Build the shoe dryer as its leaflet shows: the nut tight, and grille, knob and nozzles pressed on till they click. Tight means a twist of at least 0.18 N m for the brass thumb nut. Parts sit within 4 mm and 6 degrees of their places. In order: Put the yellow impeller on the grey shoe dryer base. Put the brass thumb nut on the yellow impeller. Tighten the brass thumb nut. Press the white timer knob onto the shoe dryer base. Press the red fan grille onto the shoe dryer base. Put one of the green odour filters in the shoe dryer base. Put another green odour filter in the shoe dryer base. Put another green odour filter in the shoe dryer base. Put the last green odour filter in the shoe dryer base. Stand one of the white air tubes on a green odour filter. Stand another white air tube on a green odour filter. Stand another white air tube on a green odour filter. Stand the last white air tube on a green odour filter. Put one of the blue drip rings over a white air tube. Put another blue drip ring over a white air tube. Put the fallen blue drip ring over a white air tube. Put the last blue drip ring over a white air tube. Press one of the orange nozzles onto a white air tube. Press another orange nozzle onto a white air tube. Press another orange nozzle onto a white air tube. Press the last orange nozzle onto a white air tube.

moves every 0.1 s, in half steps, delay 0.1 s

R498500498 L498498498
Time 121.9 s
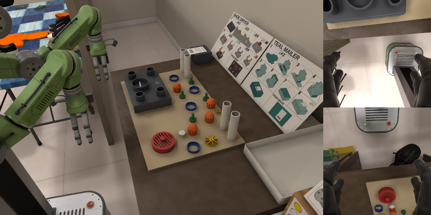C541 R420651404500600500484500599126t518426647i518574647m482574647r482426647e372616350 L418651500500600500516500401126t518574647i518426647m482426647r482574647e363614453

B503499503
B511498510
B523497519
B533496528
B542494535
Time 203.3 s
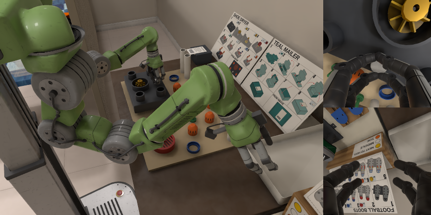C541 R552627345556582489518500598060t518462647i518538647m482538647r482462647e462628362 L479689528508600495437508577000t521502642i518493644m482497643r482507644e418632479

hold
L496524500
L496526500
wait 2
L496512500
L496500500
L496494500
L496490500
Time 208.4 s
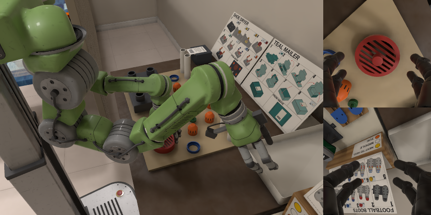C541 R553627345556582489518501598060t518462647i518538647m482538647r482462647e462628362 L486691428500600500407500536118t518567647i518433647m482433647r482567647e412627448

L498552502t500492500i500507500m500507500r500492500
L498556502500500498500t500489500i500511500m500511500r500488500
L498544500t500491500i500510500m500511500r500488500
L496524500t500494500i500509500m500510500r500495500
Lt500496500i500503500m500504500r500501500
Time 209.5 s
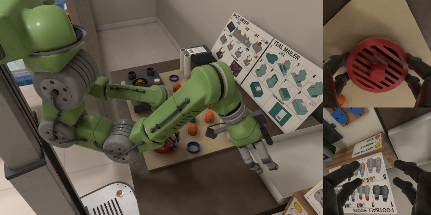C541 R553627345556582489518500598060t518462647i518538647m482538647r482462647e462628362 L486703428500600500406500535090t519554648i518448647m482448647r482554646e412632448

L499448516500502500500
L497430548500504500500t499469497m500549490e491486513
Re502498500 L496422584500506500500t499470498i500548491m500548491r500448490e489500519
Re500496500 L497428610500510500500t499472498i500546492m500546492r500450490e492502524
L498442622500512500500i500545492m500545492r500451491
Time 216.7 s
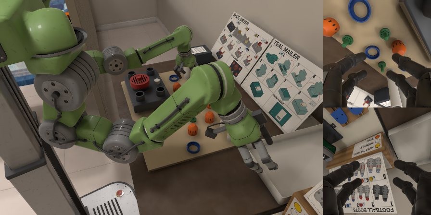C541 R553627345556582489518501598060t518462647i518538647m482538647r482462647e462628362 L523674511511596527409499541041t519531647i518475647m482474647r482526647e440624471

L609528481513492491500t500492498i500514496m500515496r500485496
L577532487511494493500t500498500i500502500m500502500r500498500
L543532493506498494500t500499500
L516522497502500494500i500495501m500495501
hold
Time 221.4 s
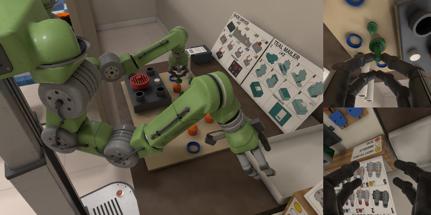C541 R553633345556582489518500598060t518462647i518538647m482538647r482462647e462633362 L505669514500592538400500500008t519513646i518489646m482493646r482504646e433630467

L379484474500466506500
L382492462498468504500e421506475
Re502500500 L383500454498468504500e424518473
L387510452498472504500
L399518455498478504500
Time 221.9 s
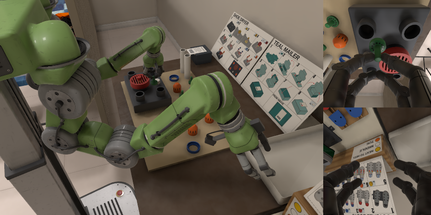C541 R553633345556582489518501598060t518462647i518538647m482538647r482462647e462633362 L472665505488593536404499471008t519513646i518489646m482493646r482504646e410633460

L426526469498484504500
L457530483498490504500
L480522493
hold
L498500500500498502500
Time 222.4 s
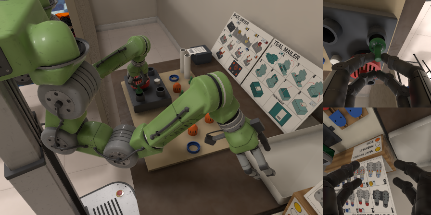C541 R553633345556582489518500598060t518462647i518538647m482538647r482462647e462633362 L456671498483593533409498459008t519513646i518489646m482493646r482504646e396635456

Le504512500
hold
hold
hold
hold
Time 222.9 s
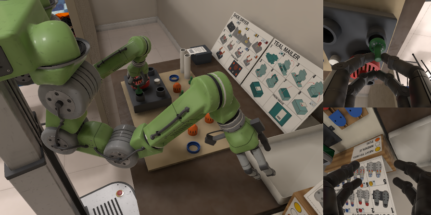C541 R553633345556582489518501598060t518462647i518538647m482538647r482462647e462633362 L456671498482593533409497459008t519513646i518489646m482493646r482504646e396635456

L500502500
hold
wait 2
L498500500
L500504500
L500516500
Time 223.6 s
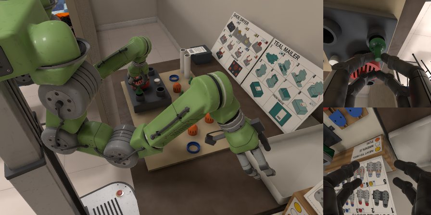C541 R553633345556582489518501598060t518462647i518538647m482538647r482462647e462633362 L456671498482593533409497459008t519513646i518489646m482493646r482504646e397635456

L498524500500500498500
L498516500
L498504500
hold
hold
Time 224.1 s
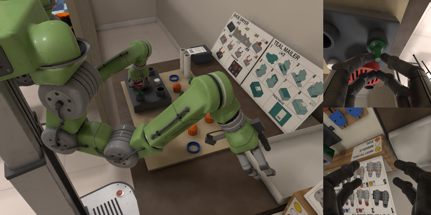C541 R553633345556582489518501598060t518462647i518538647m482538647r482462647e462633362 L456675498482593533409497459008t519513646i518489646m482493646r482504646e396638456

hold
L498514500
L498528500
L498528500
L498518500
L498508500
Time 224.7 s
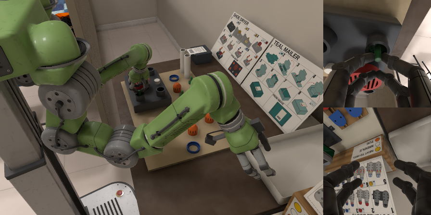C541 R553633345556582489518501598060t518462647i518538647m482538647r482462647e462633362 L456680498482593533409497459008t519513646i518489646m482493646r482504646e396640456

L498502500
hold
hold
L498500500t500496498i500507497m500506497r500493497
L498502500t500499500i500501500m500501500r500499500
Lt500501500i500499500m500499500r500501500
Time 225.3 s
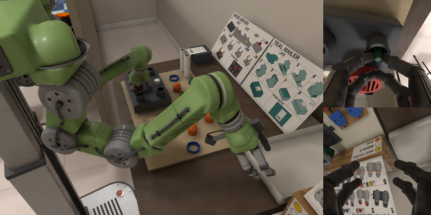C541 R553633345556582489518501598060t518462647i518538647m482538647r482462647e462633362 L456681498482593533409497459009t519513646i518489646m482493646r482505646e396641456

Lt500501500i500498500m500499500r500502500
Lt500502500i500498500m500498500r500502500
Lt500503500i500497500m500498500r500503500
Lt500506500i500493500m500492500r500509500
Lt500508501i500492501m500492500r500510500
Lt500508501i500491501
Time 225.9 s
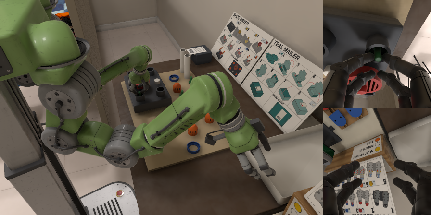C541 R553633345556582489518501598060t518462647i518538647m482538647r482462647e462633362 L456681498482593533409497459014t519516646i518486646m482489647r482509647e396641456

L496496500t500509501i500490501m500495500r500506500
L498476500t500512501i500487501m500495500r500506500
L508456495t500508501i500488501
L545452479498500500500t500499500i500499501m500497500e544468509
L585464461496500498500t500494500i500504500e575468511
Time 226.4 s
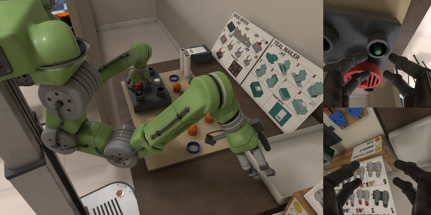C541 R553633345556582489518501598060t518462647i518538647m482538647r482462647e462633362 L457676497482593533409497459039t518528647i518473646m482480647r482521647e397638456

Re502504500 L607490451494500496500t500494500i500506500
L614514447494500496500
L616526445494500494500e592486498
L616526445493500491500
L614528445493502491500
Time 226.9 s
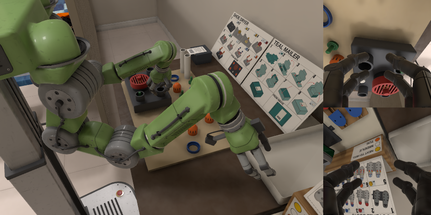C541 R553633345556582489518501598060t518462647i518538647m482538647r482462647e462633362 L485675485484594529409497458029t518522647i518478647m482478647r482522647e420631458

L614528447495502492500
L607534451495500492500
L597542454
L564544470496502494500
L533538486
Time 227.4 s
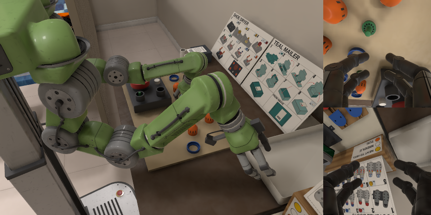C541 R553633345556582489518501598060t518462647i518538647m482538647r482462647e462633362 L516685471486596525409498458028t518522647i518478647m482478647r482522647e447626454

L510522495
hold
hold
hold
L498516502t500497500i500503500m500503500r500497500
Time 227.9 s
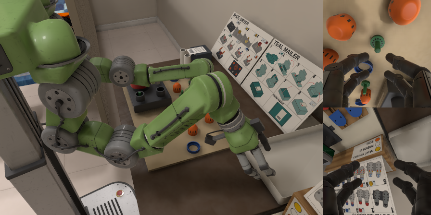C541 R553633345556582489518501598060t518462647i518538647m482538647r482462647e462633362 L520690469489597524409500459028t518522647i518478647m482478647r482522647e450627454

L496530502t500495500i500505500m500505500r500495500
L496530502t500495500i500505500m500505500r500495500
L498522502t500495500i500505500m500505500r500495500
L498512500t500495500i500505500m500505500r500495500
Lt500495500i500505500m500505500r500495500
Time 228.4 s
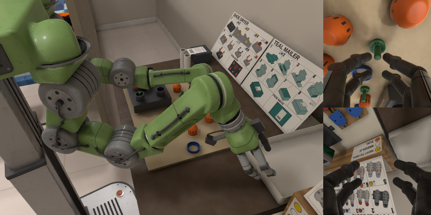C541 R553633345556582489518501598060t518462647i518538647m482538647r482462647e462633362 L520696469489596524409500459017t518516647i518483647m482483647r482517647e450629454

Lt500495500i500505500m500505500r500495500
Lt500499500i500502500m500505500r500495500
Li500500499m500505500r500495500
Lm500505500r500494500
Lm500505500r500495500
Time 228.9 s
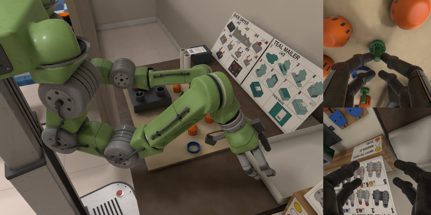C541 R553633345556582489518500598060t518462647i518538647m482538647r482462647e462633362 L520697469489597524409500459011t519513647i518486647m482490647r482509647e450630454

Lt500496498i500506498m500504498r500496498
Lt500492497i500511496m500508495r500492495
Lt500490496i500515494m500512493r500488493
Li500514495
hold
L496486502
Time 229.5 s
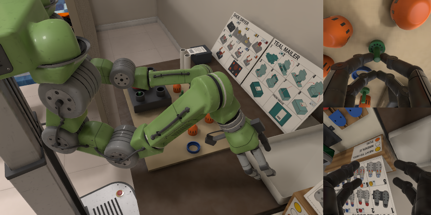C541 R553633345556582489518500598060t518462647i518538647m482538647r482462647e462633362 L520697469489597524409500459008t519511646i518487646m482494645r482505646e450630454

L494462504
L481440517
L455424541498500500500e463498518
L432426564
L417440581
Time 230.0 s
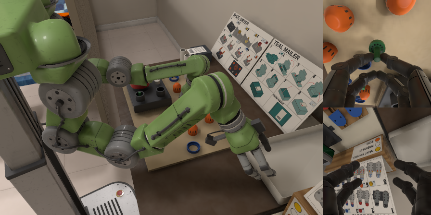C541 R553633345556582489518500598060t518462647i518538647m482538647r482462647e462633362 L516685473490597523409500459008t519511646i518488646m482494645r482505646e445629456

L410454588
L410458588
L410464586
L412470584500500504500
L427488569
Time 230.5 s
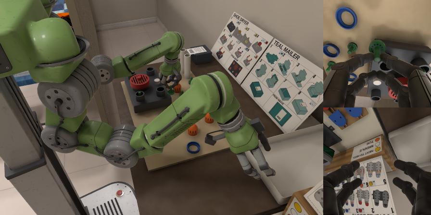C541 R553633345556582489518500598060t518462647i518538647m482538647r482462647e462633362 L493671495491597523409501459008t519511646i518488646m482494645r482505646e426629463

L455512543
L477520521500498502500
L491512507
hold
hold
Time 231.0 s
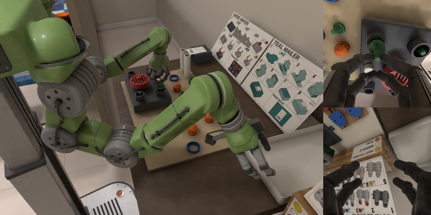C541 R553633345556582489518501598060t518462647i518538647m482538647r482462647e462633362 L482673506489597522409499459008t519511646i518488646m482494645r482505646e419632465

L496498500
L496500502
L496502504498500496500
L496508502496500494500
L496520500
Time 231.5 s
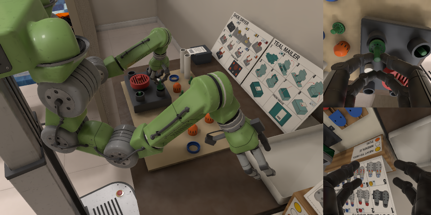C541 R553633345556582489518501598060t518462647i518538647m482538647r482462647e462633362 L482673506490597522409500459008t519511646i518488646m482494645r482505646e419632465

L498522500
hold
hold
hold
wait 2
L496516502
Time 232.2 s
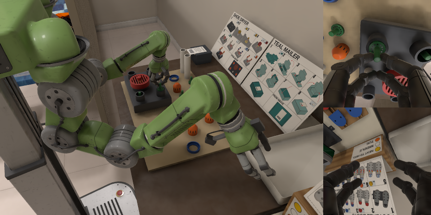C541 R553633345556582489518501598060t518462647i518538647m482538647r482462647e462633362 L482676506492598521409501459008t519511646i518488646m482494645r482505646e418634465

L496530502
L498526500
L500516500
L498508500
hold
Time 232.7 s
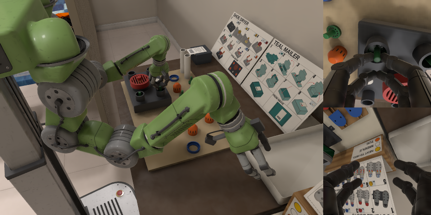C541 R553633345556582489518501598060t518462647i518538647m482538647r482462647e462633362 L482682506492598521409501459008t519511646i518488646m482494645r482505646e417637465

hold
hold
L498500500t500495499i500507498m500505498r500495498
L498502500t500501500i500501500m500501500r500499500
Li500499500m500499500r500501500
Lt500502500i500499500m500499500r500501500
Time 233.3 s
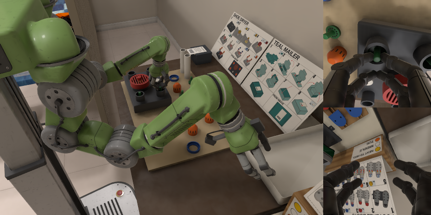C541 R553633345556582489518501598060t518462647i518538647m482538647r482462647e462633362 L482682506492598521409501459009t518512647i518487647m482493646r482506646e417637465

Lt500503500i500498500m500498500r500502500
Lt500504501i500497500m500497500r500503500
Lt500508501i500493500m500492500r500509500
Lt500510501i500492500m500492500r500509500
Lt500511501i500491501m500493501
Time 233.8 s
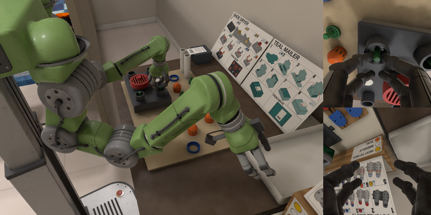C541 R553633345556582489518501598060t518462647i518538647m482538647r482462647e462633362 L482682506492598521409501459012t518513646i518485646m482488646r482512646e417637465

Lt500510501i500491501
L496498500t500513502i500489501m500495500r500505500
L496482500t500515503i500486502m500495500r500505501
L502466500502500502500t500515503i500488502
L531456510506500502500t500500501i500499500r500502500
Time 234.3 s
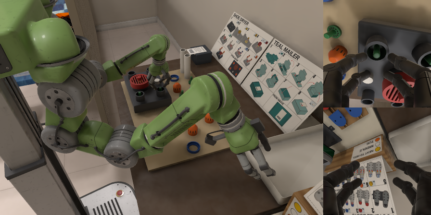C541 R553633345556582489518501598060t518462647i518538647m482538647r482462647e462633362 L482680506492598521409501459040t518528647i518472647m482479646r482520647e417636465

L563464518510500505500t500493500i500506500
L587498524514500507500t500492499i500508500
L598534528516500507500
L592552526514502505500
L577554521512502503500
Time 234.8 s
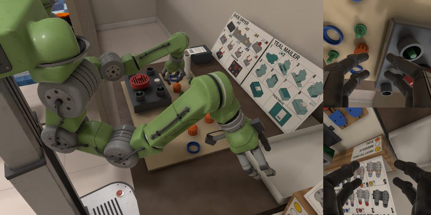C541 R553633345556582489518501598060t518462647i518538647m482538647r482462647e462633362 L502680513485594530409499458029t518523647i518477647m482478647r482522646e436630469

L545548513510502501500
L518538505
L502522500
hold
L496500502502500498500
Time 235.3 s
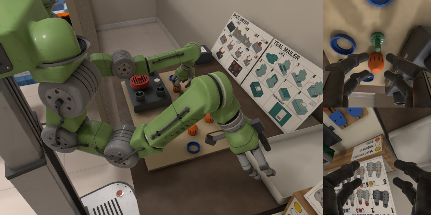C541 R553633345556582489518500598060t518462647i518538647m482538647r482462647e462633362 L511689515483592535409499459028t518522647i518478647m482478647r482522646e447629471

hold
L498500500
L498502500t500497500i500503500m500503500r500498500
L498514500t500495500i500506500m500505500r500496500
L496526498t500495500m500505500r500496500
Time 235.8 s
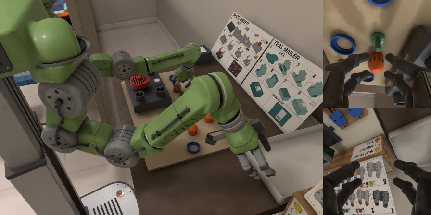C541 R553633345556582489518501598060t518462647i518538647m482538647r482462647e462633362 L511690515484592536409500459025t518521647i518479647m482479647r482521646e447630471

L496528498t500495500i500506500m500505500r500496500
L498522500t500495500i500506500m500505500r500496500
L498512500t500495500i500506500m500505500r500496500
Lt500495500i500506500m500505500r500496500
Lt501500500i500501499m500505500r500496500
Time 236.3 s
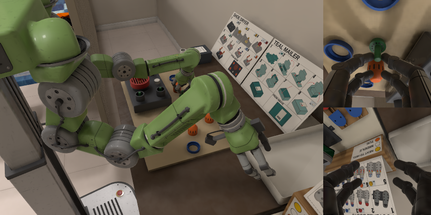C541 R553633345556582489518501598060t518462647i518538647m482538647r482462647e462633362 L511696515484592536409500459010t518514647i518487647m482487647r482515646e447632471

Lm500505500r500496500
Lt500500499m500505500r500495500
L498500502m500505500r500495500
Lm500504500r500495500
Lr500495500
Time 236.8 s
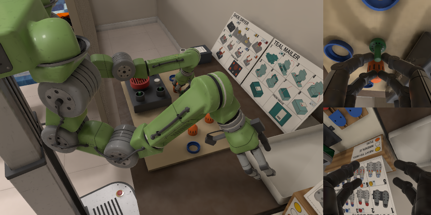C541 R553633345556582489518501598060t518462647i518538647m482538647r482462647e462633362 L511696515484592536409500459011t519514647i518487647m482494647r482509647e447632471

Lt500497499i500505498m500505497r500496498
Lt500493498i500510497m500510495r500492496
Lt500490496i500514494m500514492r500488493
Li500513495
Lr500488494
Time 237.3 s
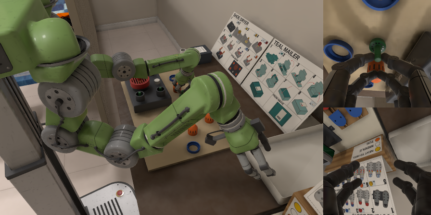C541 R553633345556582489518501598060t518462647i518538647m482538647r482462647e462633362 L511696515484592536409500459008t519513646i518489646m482495646r482507646e447632471

Lm500513494
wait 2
L496474500
L492444505500502500500
L478418523498504498500
L459406543498506500500
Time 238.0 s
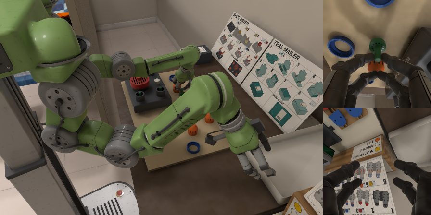C541 R553633345556582489518501598060t518462647i518538647m482538647r482462647e462633362 L510690515484592536409500460008t519512646i518488646m482496646r482507646e446630470

L436422566500510500500
L418448585500512500500e450516527
L406468590498510502500e444522528
L398478586500510502500e440522524
L391482569500512502500e433524512
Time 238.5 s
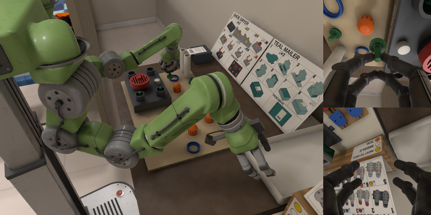C541 R553633345556582489518500598060t518462647i518538647m482538647r482462647e462633362 L493673534489593536405501468008t519512646i518488646m482496646r482507646e433632476

L382484554500512502500e428526501
L375482538500512500500e424526491
L370484526500510500500e425524481
Re502498500 L373492516500510502500e431526475
L385504511500508502500
